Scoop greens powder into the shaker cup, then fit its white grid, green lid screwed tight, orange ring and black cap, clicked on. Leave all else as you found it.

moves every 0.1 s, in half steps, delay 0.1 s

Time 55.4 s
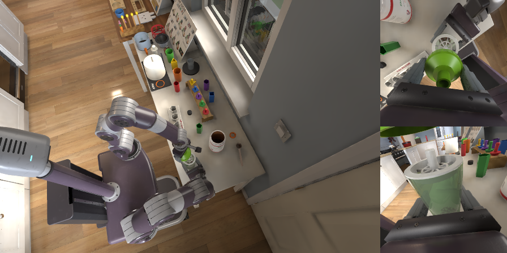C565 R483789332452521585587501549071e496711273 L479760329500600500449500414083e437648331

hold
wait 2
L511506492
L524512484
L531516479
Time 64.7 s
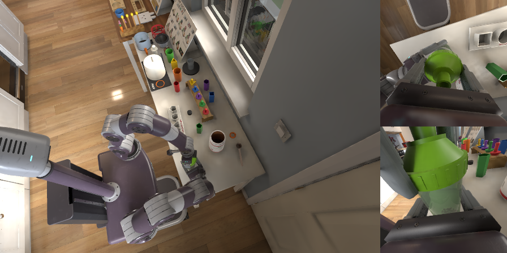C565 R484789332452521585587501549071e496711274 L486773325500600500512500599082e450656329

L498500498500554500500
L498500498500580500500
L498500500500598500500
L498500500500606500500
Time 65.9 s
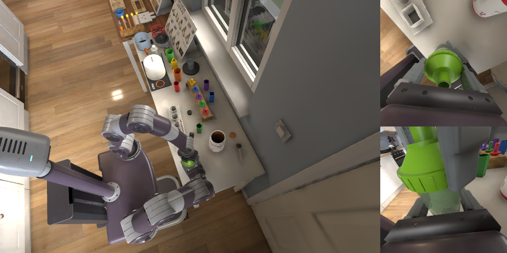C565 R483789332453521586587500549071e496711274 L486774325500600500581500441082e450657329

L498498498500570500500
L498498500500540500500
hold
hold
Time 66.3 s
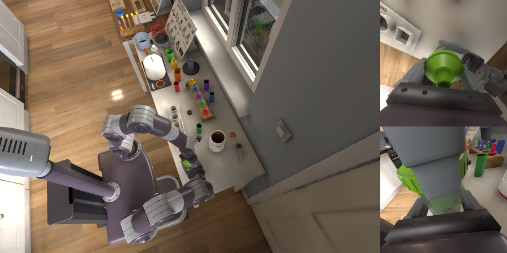C565 R484789332456521587589500545071e496710273 L486774325500600500560500420082e450657329

L496498499
R498498498500492500524 L496498499502508500513
hold
hold
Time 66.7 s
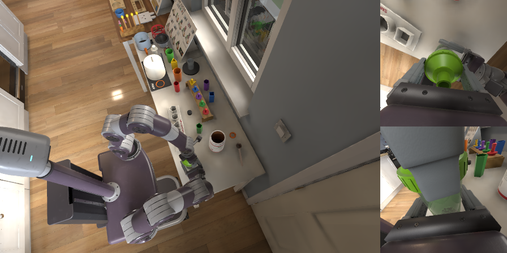C565 R484789332454521586588500547094e496710273 L486774325500600500559500419094e450657328

hold
R497498496 L500494500
R505492481 L498474500
R517484461 L498450500500500498500
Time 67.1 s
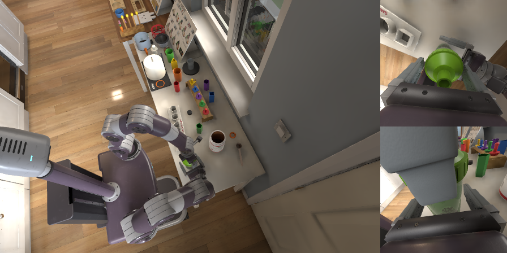C565 R484789331453521585587500548094e497710272 L486772325500600500557500418094e449656329

R530476439 L502428502498500488500
R540470424 L509416509501504476500
R542464415498506500500 L522416523506512459500
R542462413494516501500 L534426540511520448500
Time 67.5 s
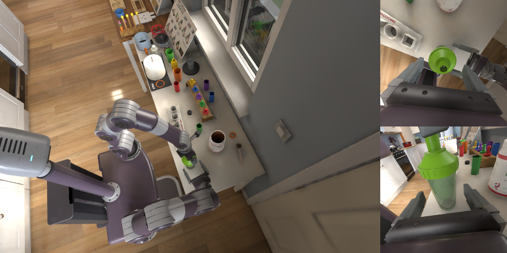C565 R493783316454522586588501547094e501705260 L489756327518598501553491416094e432647331

R540462411488530502500 L547438562516524445500
R540462409484542500500 L556448583523526448500
R540462411480546501500 L560468594522524458500
R540462411480546501500 L561484598521524465500
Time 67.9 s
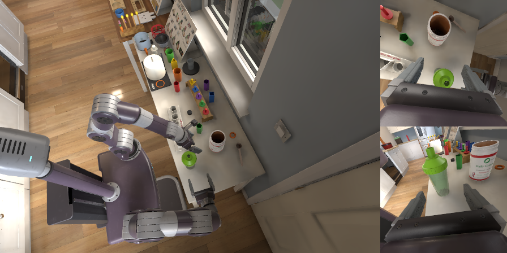C565 R501776297479531593598505521094e497691242 L500746342552585507533487407094e424645334

R541462407480548501500 L564492606518524469500
R541462405480548501500 L564490606516526469500
R539462405478548501500 L561490604512528470500
R537462406478548501500 L559492601512530470500
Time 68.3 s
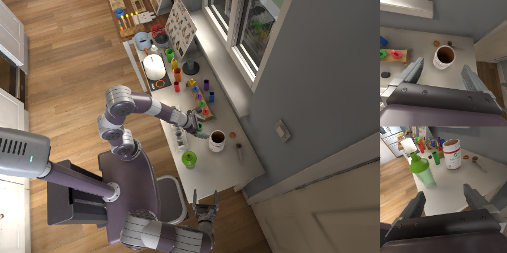C565 R511768277511544589599505486094e486676230 L513744362570572503512493401094e435647345

R537462404480546501500 L559498599510536472500
R535464408482544501500 L556508591508540475500
R529470423484538500500 L550536580505546479500
R522478442486528500500 L544564564504552485500
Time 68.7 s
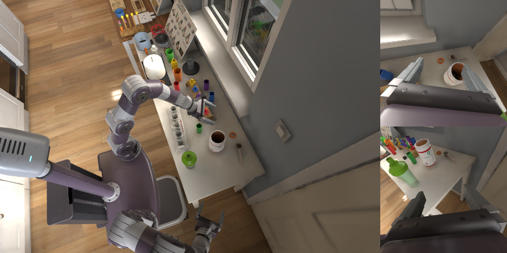C565 R518761258537555575589502455094e473665225 L525747381579559484482498402094e446658364

R512488470492516499500 L538588537501554492500
R504494487 L536602513500552498500
L538604499500532500500
L539600492502512500500
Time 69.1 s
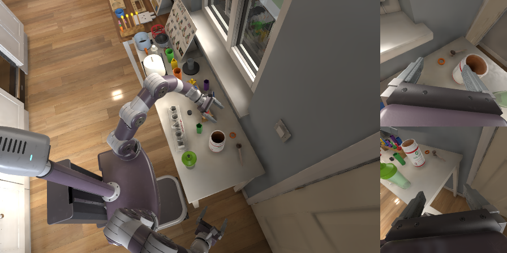C565 R520759255542558570586500449094e470663225 L533766386571557458450499414094e459680380

L533584489
L525564492
L514534496500498500500
L504514497
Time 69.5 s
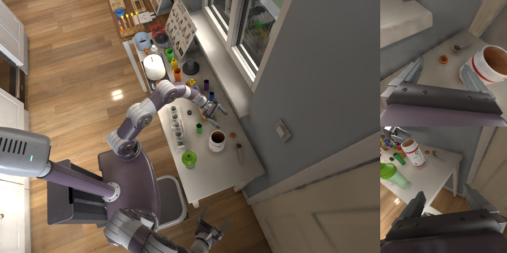C565 R520759255542558570586500449094e470663225 L539779384570557458449500414094e465692381

hold
hold
hold
L500500500500500500464
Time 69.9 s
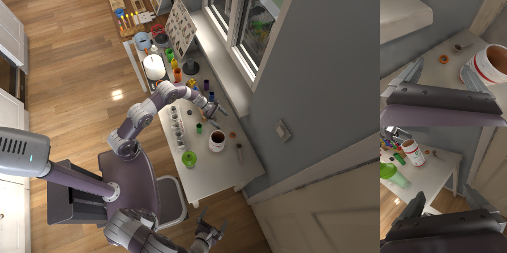C565 R520759255542557570586500449094e470663225 L539780384570557458449500414094e465692381

hold
hold
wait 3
L500500498
L510510488
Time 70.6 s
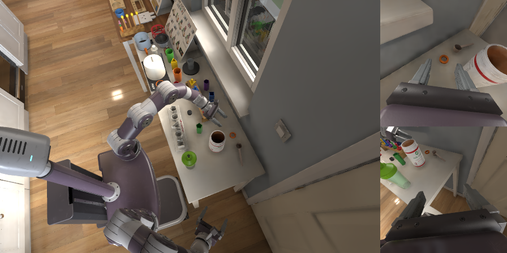C565 R520759255542557570586500449094e470663225 L539780384570557458449500414058e465693381

L525524478
L544540467
L557554458
L562560453
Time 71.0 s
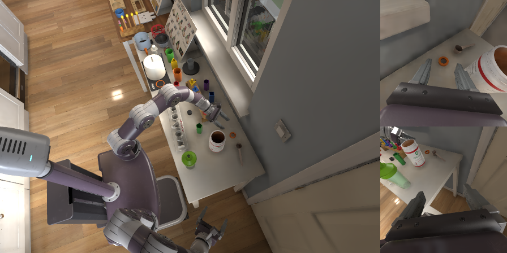C565 R520759255542558570586500449094e470663225 L546786379570557458449499414058e471702378

L560558453500498500500
L542554468
L522546483
L505532495
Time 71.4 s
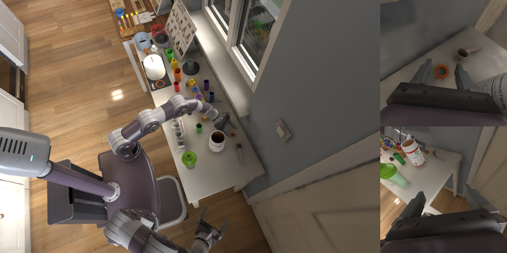C565 R520759254542558570586500449094e470663225 L557799371570558458449499414058e477715373

L500520498
L498510500
hold
hold
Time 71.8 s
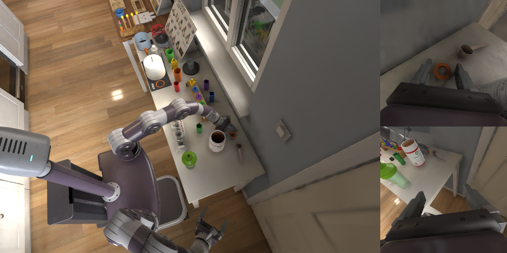C565 R520759255542557570586500449094e470663225 L558803371570557458449499414058e477718373

L498498500500500500460
L498498500500500500460
L498498500500500500460
L498498498500500500490
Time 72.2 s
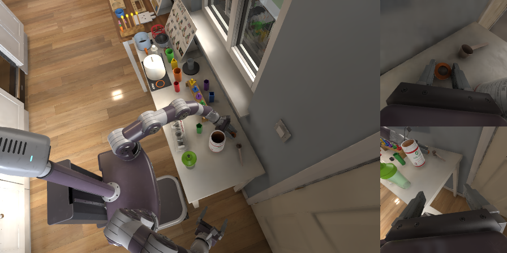C565 R520759255542557570586500449094e470663225 L558803371570557458449499414041e477718373

L498498498500500500490
L500498498500500500490
hold
L498498500
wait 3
L496474501
L491448505
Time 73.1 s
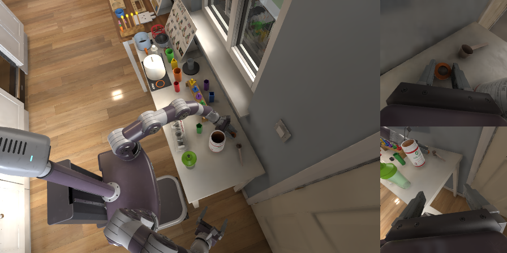C565 R520759255542557570586500449094e470663225 L558803371570558458449499414041e477716373

R498498500 L473428522
L453422539500500500500
L440420549498494502500
L436416550497488507500
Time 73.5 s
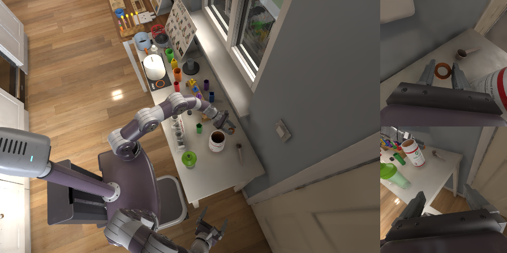C565 R520759255542557570586500449094e470663225 L551788377571557459450500413041e471700377

L442410533503494508500
L453402509511504505500
L461400479515512504500
L463402457517518504500
